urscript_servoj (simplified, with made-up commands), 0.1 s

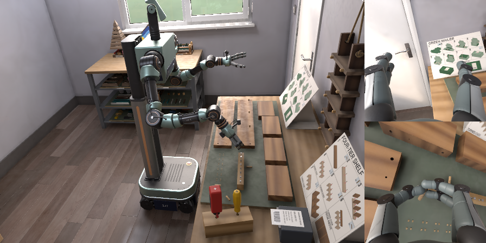R joints 8 42 95 35 -67 74, 585 -474 877, 58 -8 -81, 26 -92 28, 0, tips 0 -9 129, 12 2 128, -12 7 130. L joints -5 14 128 0 -32 91, 588 268 1088, 100 -3 1, -2 -97 -24, 126, tips 0 75 145, 12 -74 147, -12 -74 147. Torso joints 707. Base. Camera 606 -1720 1784, -22 83 -51, 98 19 -10
right: servoj([0.1409, 0.7340, 1.6598, 0.6146, -1.1622, 1.2888])
right: rq_move(255)
right: set_thumb([0.000, -0.009, 0.129])
right: set_index([0.012, 0.002, 0.128])
right: set_middle([-0.012, 0.007, 0.130])
left: servoj([-0.0917, 0.2527, 2.2372, -0.0035, -0.5568, 1.5833])
left: rq_move(0)
left: set_thumb([0.000, 0.075, 0.145])
left: set_index([0.012, -0.074, 0.147])
left: set_middle([-0.012, -0.074, 0.147])
set_torso([0.707])
set_base([0.000, 0.000, 0.0000])

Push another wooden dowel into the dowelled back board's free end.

right: servoj([0.0907, 0.6205, 1.6996, 0.4002, -0.9221, 1.4347])
right: set_thumb([0.000, -0.005, 0.126])
right: set_index([0.012, 0.001, 0.128])
right: set_middle([-0.012, 0.001, 0.127])
left: servoj([-0.0911, 0.2526, 2.2365, -0.0029, -0.5571, 1.5823])
set_base([0.000, 0.000, -0.0002])
